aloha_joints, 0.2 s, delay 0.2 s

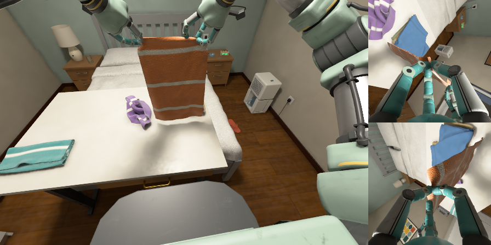R joints 107 33 -73 84 -129 98 48, 654 -141 1272, 60 25 -76, -76 48 -44, 20, tips 0 0 145, 7 10 141, -36 20 146. L joints 116 29 -91 83 -107 76 29, 654 75 1271, 57 -38 -73, 79 0 61, 0, tips 0 10 148, 5 -2 147, -3 -7 146. Torso joints 400. Base. Head -8 48. Camera 105 -11 1433, 66 -9 -75, -14 -99 0
[2.020, 0.514, -1.584, 1.446, -1.868, 1.321, 0.504, 0.00, 0.000, 0.010, 0.148, 0.005, -0.002, 0.147, -0.003, -0.007, 0.146, 1.863, 0.572, -1.279, 1.475, -2.245, 1.710, 0.838, 0.14, 0.000, 0.000, 0.145, 0.007, 0.010, 0.141, -0.036, 0.020, 0.146, 0.400, 0.000, 0.000, 0.000, -0.141, 0.836]

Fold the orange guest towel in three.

[2.008, 0.537, -1.587, 1.512, -1.891, 1.310, 0.555, 0.30, 0.000, -0.022, 0.125, -0.029, 0.017, 0.113, 0.028, 0.016, 0.115, 1.844, 0.596, -1.277, 1.531, -2.246, 1.715, 0.870, 0.26, 0.000, 0.023, 0.126, -0.014, -0.008, 0.124, -0.036, 0.020, 0.146, 0.400, 0.000, 0.000, 0.000, -0.142, 0.836]
